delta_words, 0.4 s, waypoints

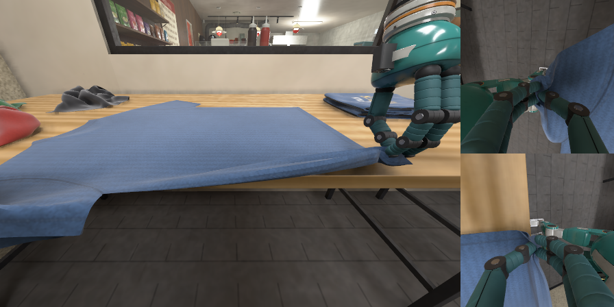R 241 100 197, 0 92 -38, 1 -38 -92, 0, tips 0 -9 145, 12 4 146, -12 4 146. L -263 100 81, 1 93 -37, -1 37 93, 0, tips 0 9 145, 12 -2 147, -12 -3 146. Base. Head 0 30. Camera 948, 0 50 87, 100 0 0

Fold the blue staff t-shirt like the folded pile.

R down 1 away 3 tipaway 0t500532479i500477486m500475485 L down 1 away 3 tipaway 0 open 1t500468478i500526484m500525485 B503500500 E500500
